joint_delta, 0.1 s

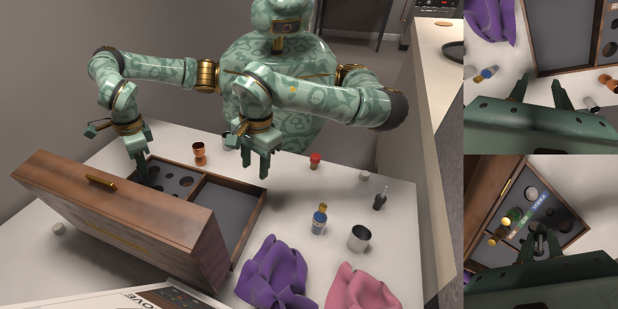R joints 144 58 -115 104 -108 113 -126, 514 -321 119, 1 -2 -100, -75 -66 1, 25. L joints 120 6 -78 81 150 -133 90, 513 -16 154, 0 0 -100, -59 -81 0, 46. Torso joints 176. Base. Camera 972 41 584, -74 -18 -64, -20 98 -5

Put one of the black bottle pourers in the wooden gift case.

R480462522503521479482497 B500500500
